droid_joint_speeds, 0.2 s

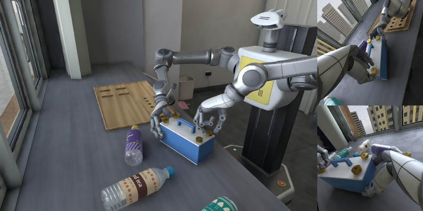R joints 80 49 -92 103 25 -11 132, 673 62 40, -17 80 -57, 98 20 0, 85, tips 10 0 134, 26 105 137, 8 98 136, -11 46 60. L joints 115 79 -109 120 104 -38 13, 610 223 122, -2 2 -100, -69 72 2, 26, tips 15 -30 134, 26 -72 136, 7 -71 135, -11 -44 71. Torso joints 481. Base. Camera 1076 702 521, -43 -79 -43, -88 48 0

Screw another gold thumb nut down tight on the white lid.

[-0.02, -0.01, 0.01, -0.01, -0.01, 0.00, 0.00, 0.33, 0.000, 0.000, -0.005, 0.000, 0.000, 0.000, 0.000, 0.000, 0.000, 0.000, 0.000, 0.000, 0.22, -0.04, -0.47, 0.43, -1.81, -0.24, 2.85, 0.75, 0.000, 0.000, 0.000, 0.000, 0.000, 0.000, 0.000, 0.000, 0.000, 0.000, 0.000, 0.000, 0.008, 0.000, 0.000, 0.00]
